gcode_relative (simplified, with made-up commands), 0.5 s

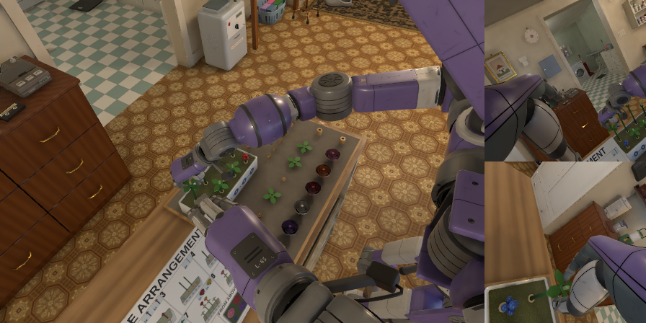R 638 141 164, 16 -18 -97, 76 65 1, 16, tips 15 25 124, 15 69 125, 7 43 70, -10 40 63. L 343 350 501, 40 -27 -88, -83 29 -47, 96, tips 15 12 123, 21 -106 124, 4 -106 125, -13 -107 122. Base. Camera 223 503 909, 33 -52 -78, -88 -46 -7

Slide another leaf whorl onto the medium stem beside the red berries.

T1 G91 G1 X-44.1 Y-43.3 Z36.3 A0.1 B0.5 C1.3 S31.8
T1 M100 (thumb) 0.7 -9.8 0.1
T1 M100 (index) 0.1 8.7 0.0
T1 M100 (middle) 0.1 0.1 2.8
T1 M100 (ring) 0.0 0.2 3.1
